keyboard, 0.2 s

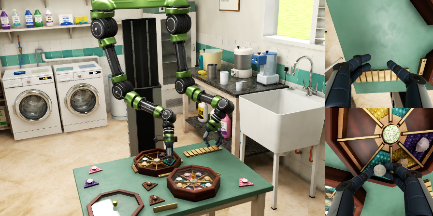R 5 868 1634, 0 100 0, 3 0 100, 23, tips 0 -20 145, 12 21 146, -12 20 146. L 257 823 1703, -1 100 0, -98 -1 -20, 36, tips 0 27 146, 12 -26 147, -12 -26 146. Base. Camera 1747, -1 33 94, 100 4 0

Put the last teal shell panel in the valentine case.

R> f6 x15
